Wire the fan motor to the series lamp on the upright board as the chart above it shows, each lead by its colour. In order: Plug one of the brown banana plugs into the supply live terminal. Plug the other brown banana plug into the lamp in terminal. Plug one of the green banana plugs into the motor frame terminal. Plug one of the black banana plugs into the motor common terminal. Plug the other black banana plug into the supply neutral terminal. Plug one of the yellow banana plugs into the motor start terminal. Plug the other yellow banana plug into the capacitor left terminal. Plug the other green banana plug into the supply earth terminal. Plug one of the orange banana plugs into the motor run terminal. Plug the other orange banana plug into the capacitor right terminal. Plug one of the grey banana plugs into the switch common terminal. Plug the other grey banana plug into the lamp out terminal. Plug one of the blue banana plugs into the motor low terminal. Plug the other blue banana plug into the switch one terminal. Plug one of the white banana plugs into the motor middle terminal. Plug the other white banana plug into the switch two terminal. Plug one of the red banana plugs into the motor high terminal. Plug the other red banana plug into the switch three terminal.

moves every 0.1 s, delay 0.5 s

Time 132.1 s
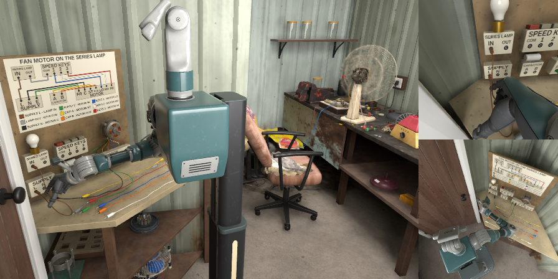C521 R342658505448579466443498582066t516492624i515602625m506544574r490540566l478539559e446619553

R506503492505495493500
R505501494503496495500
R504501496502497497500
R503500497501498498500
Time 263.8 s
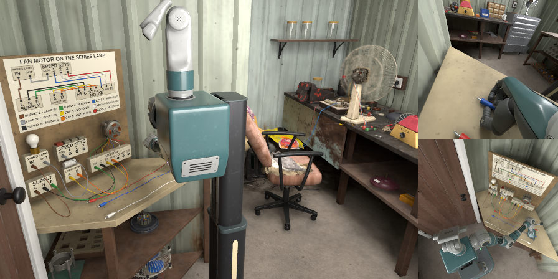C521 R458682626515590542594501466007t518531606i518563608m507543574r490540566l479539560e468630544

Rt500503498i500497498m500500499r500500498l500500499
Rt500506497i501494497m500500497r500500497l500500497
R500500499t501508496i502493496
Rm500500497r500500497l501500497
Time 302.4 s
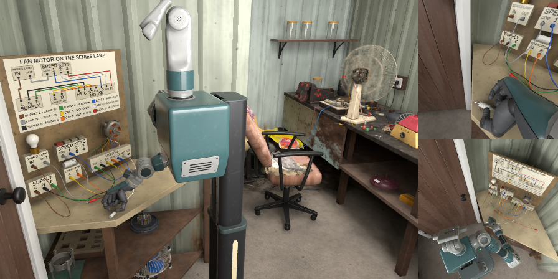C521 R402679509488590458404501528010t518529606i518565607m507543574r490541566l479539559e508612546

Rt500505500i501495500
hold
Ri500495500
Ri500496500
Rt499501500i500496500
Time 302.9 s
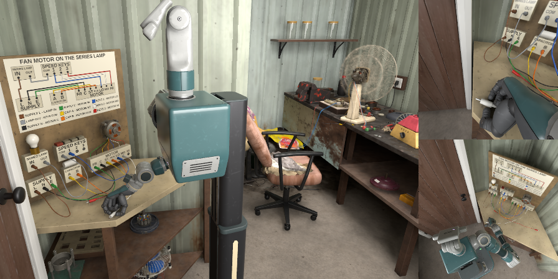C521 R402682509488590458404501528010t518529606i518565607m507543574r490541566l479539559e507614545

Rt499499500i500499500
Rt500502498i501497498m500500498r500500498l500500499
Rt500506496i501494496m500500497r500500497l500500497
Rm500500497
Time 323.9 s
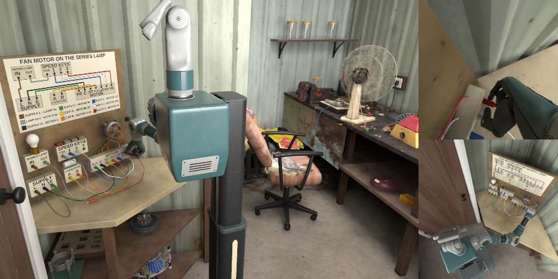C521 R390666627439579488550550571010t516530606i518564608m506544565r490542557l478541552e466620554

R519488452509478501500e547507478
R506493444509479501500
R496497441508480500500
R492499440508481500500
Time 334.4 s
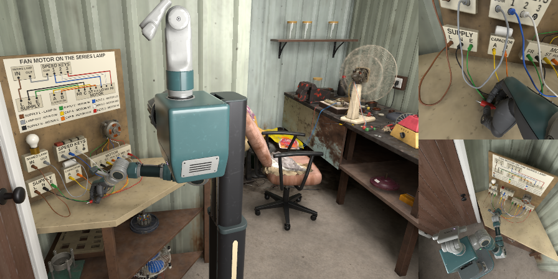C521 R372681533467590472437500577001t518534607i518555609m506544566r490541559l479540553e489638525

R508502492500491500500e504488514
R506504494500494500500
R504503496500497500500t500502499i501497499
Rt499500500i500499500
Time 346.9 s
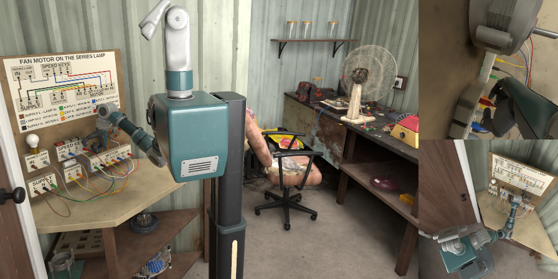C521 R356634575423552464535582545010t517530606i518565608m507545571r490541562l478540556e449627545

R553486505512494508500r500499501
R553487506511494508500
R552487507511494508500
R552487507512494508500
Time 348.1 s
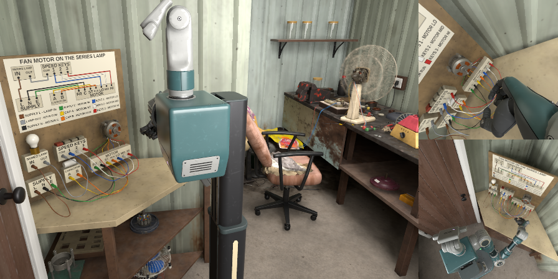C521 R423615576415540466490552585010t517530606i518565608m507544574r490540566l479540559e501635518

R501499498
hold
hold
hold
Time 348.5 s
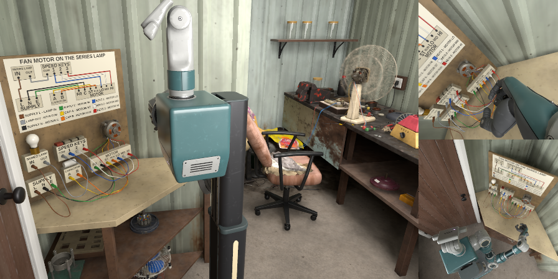C521 R437610573413535465478536591010t517530606i518565608m507544574r490540566l479540559e503638506

hold
R497499498
hold
R498500498
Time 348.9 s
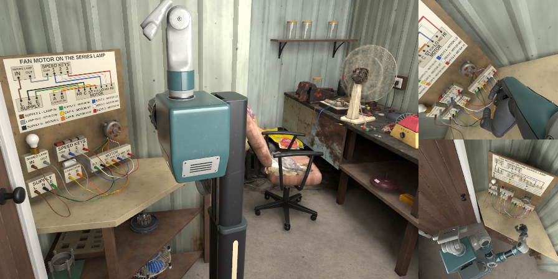C521 R438610572413535465477535591010t517530606i518565608m507544574r490540566l479540559e501639505

hold
hold
hold
hold
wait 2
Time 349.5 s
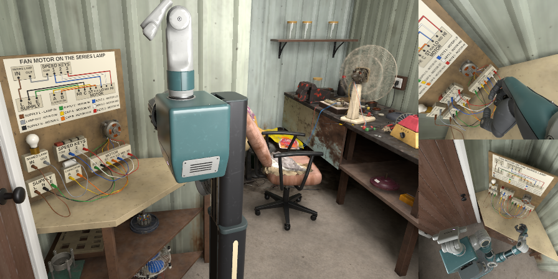C521 R437610572413535465477535591010t517530606i518565608m507544574r490540566l479540559e501639505

hold
hold
hold
hold
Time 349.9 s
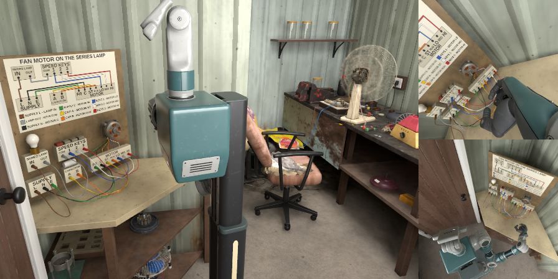C521 R437610572413535465477535591010t517530606i518565608m507544574r490540566l479540559e501639505

hold
hold
hold
hold
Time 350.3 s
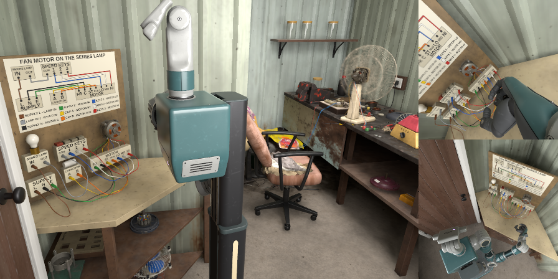C521 R437610572413535465477535591010t517530606i518565608m507544574r490540566l479540559e501639505

done
